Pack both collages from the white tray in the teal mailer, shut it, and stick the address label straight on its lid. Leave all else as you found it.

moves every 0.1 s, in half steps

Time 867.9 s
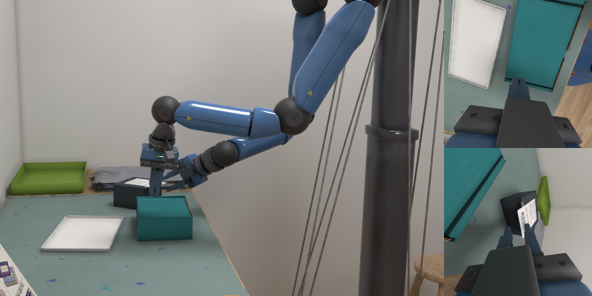C510 R456613706421550536455413521028e562558731 L455602635484598515597513518002e544548628

hold
R503498499 L499500502
hold
hold
R499500502
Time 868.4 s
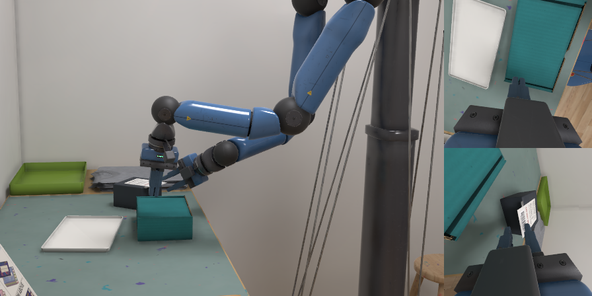C510 R456613706421550536455413521028e562558731 L454602635484598515597513518002e544547628

R496500502
R491500503
R481498506500502500500
R474496509
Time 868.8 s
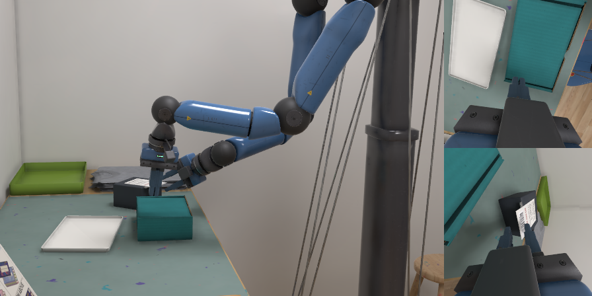C510 R454613707421550536455413521028e561558730 L454602635484598515597513518002e544547628

R473492511
R477490509
R487490505
R493492503
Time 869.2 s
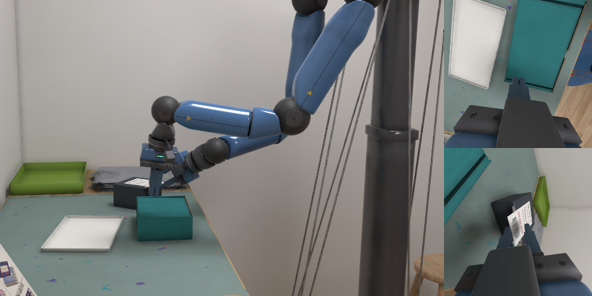C510 R449611708421550536455413521028e559557729 L454602635484598515597513518002e544547628

R499494502
hold
hold
R500500500500500500472
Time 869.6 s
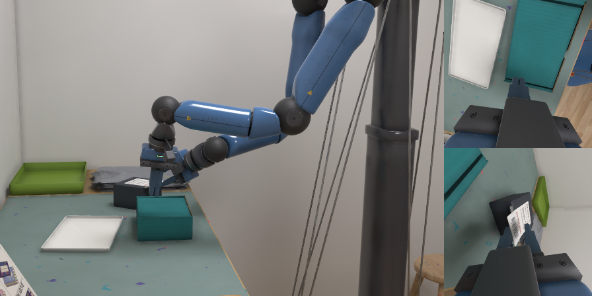C510 R449610709421550536455413521028e559557729 L454602635484598515597513518002e544547628

hold
hold
hold
hold
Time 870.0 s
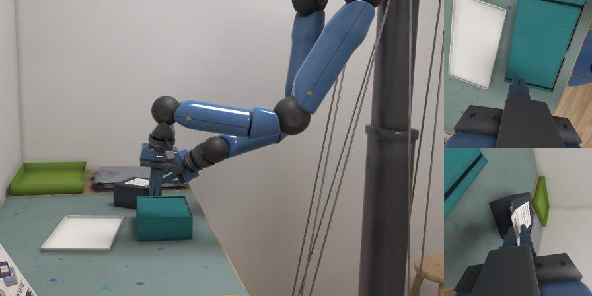C510 R448610709421550536455413521012e559557729 L454602635484598515597513518002e544547628

hold
hold
hold
R504494498
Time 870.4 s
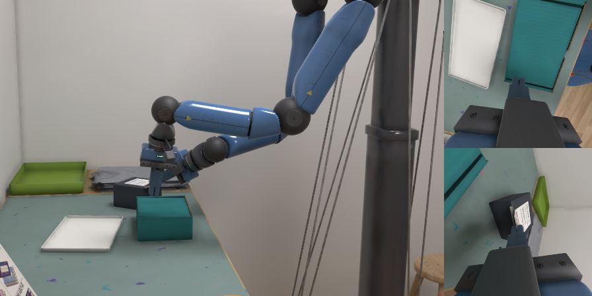C510 R448610709421550536455413521000e559557729 L454602635484598515597513518002e544547628

R508488496
R516476491
R521462490
R524446490
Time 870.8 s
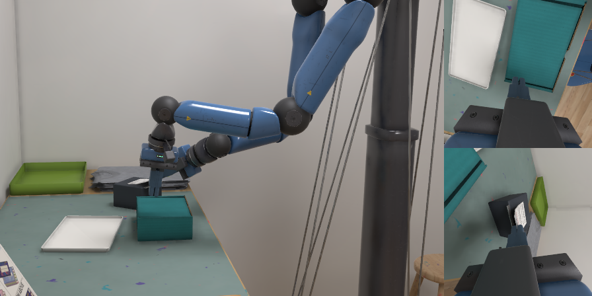C510 R451605707421550536455413521000e561558731 L454602635484598515597513518002e544547628

R525434481500498500500
R526440459500488500500
R523456431500478500500
R521480410500470500500
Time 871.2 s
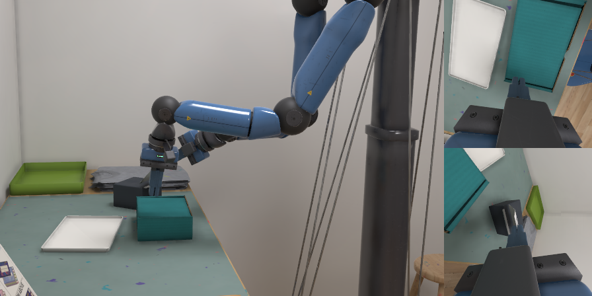C510 R457593698419550529453414517000e565558733 L454602635484598515597513518002e544547628

R516498392500464500500
R515508386500462500500
R515510389500460500500
R516510392500460500500
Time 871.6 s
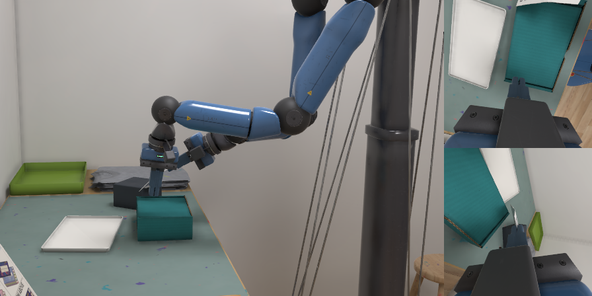C510 R460593674414550505450413503000e563558731 L454602635484598515597513518002e544547628

R515510401500464500500
R511508425500474500500
R507504451500484500500
R503502478498490499500
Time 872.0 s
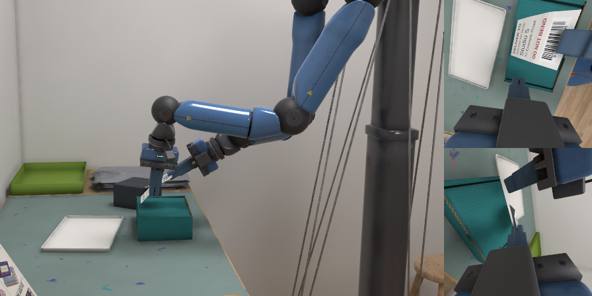C510 R463595657414550488451413492000e561557727 L454602635484598515597513518002e544547628

hold
hold
hold
hold
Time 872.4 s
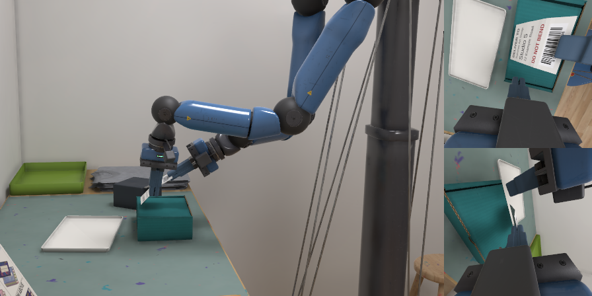C510 R463595656415550486450414492000e561557727 L454602635484598515597513518002e544547628

R503504499
R503510499 L502500501
R504520501500502500500 L499502512497500501500
R509526501 L496504527493500500500
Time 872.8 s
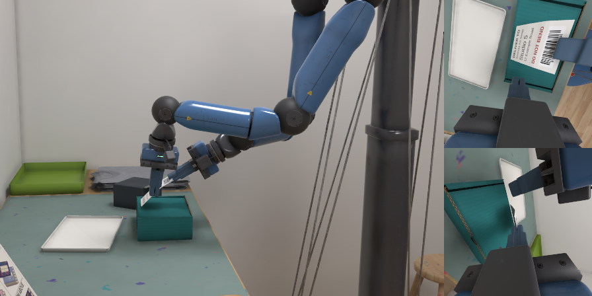C510 R463597656415550487450414492000e561557727 L454603636484598514597514518002e544547628

R516530501 L495508550487500501500
R519532504 L493512570483500500500
R518534505 L495520574481500499500
R517534504 L498530567483500500500
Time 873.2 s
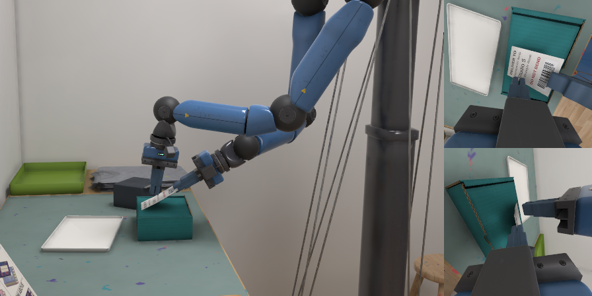C510 R466604656414550487450413493000e562557728 L453605647484599504597515516002e542546636

R513534502 L505542542489500498500
R512532501 L509544518
R507524500 L507534505
R503514499 L503524499
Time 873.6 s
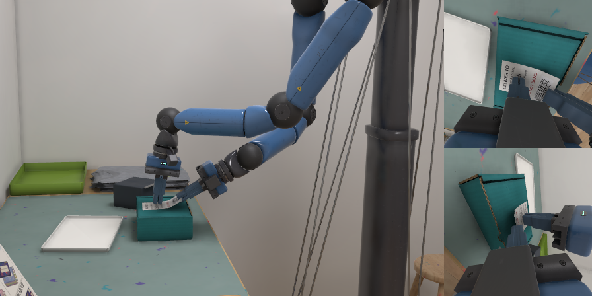C510 R469612657414550487450413493000e562557728 L455615655485599498598515515002e541545639

R503506499 L500514500
R503500499500500500514 L500510500
hold
hold
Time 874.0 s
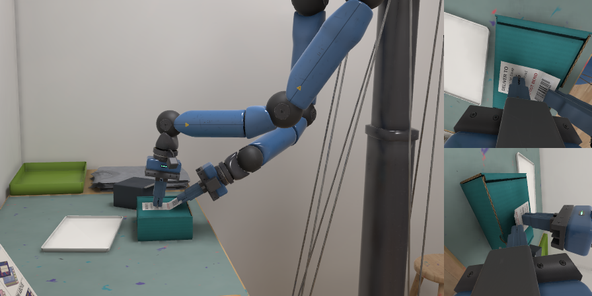C510 R469612657414550487450413493000e562557727 L455616655485599498598515515002e540545639

hold
hold
hold
hold
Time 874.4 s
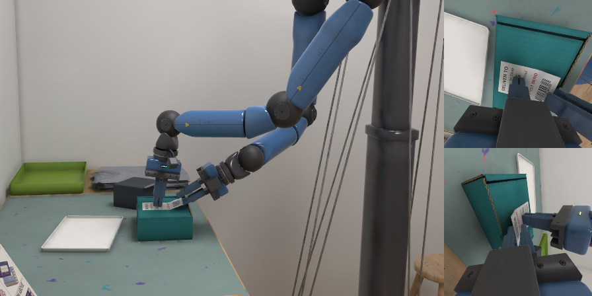C510 R470612657414550487451413493014e562557728 L455616655485599498598515515002e540545639

hold
hold
hold
R494502501
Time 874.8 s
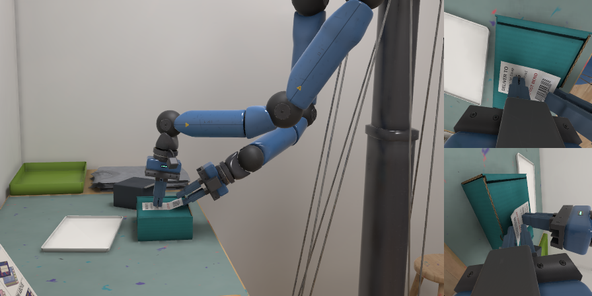C510 R470612657414550487450413493014e562557728 L455616655485599498598515515002e540545639

hold
hold
hold
R509500501 L497498501
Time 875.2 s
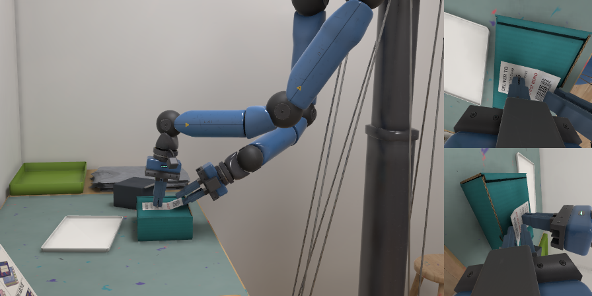C510 R470612657414550487450413493014e562557727 L455616655485599498598515515002e540545639

R521500505 L491486499499500502500
R537498506 L473478496498500506500
R550498508500498500500 L461478493499500509500
R549514507502492497500 L464496492499500509500
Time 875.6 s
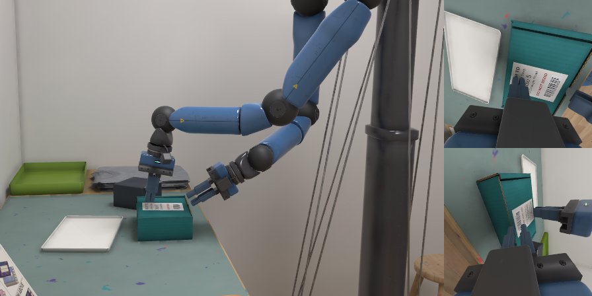C510 R478613659415551486450414492014e565558732 L448612654480598497597520515002e538543639

R533532501503484492500 L472516495
R513542495502480489500 L485522497
R496544492502482489500 L494518498
R491530492500490493500 L498510499
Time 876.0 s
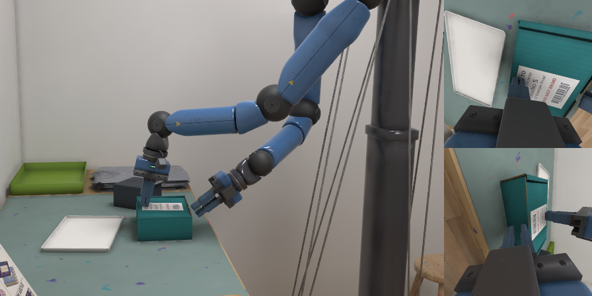C510 R480621657421557476446418483014e567558734 L445616654479598497597521515002e534540640

R493516493 L501508498
L507508500
L514508500
L528508502501500496500
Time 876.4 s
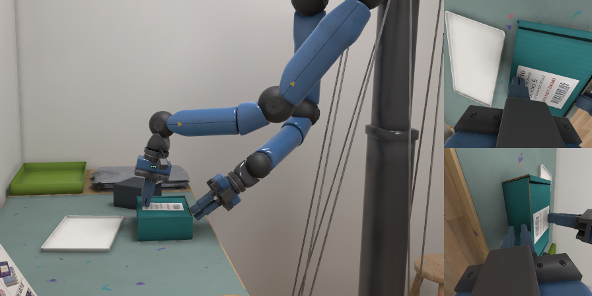C510 R480623657422557476445418484014e566558733 L446616654479598497596522515002e535541640

L540510506501500491500
R498500499 L549510507502498489500
L552510509502498489500
L552510509501500488500
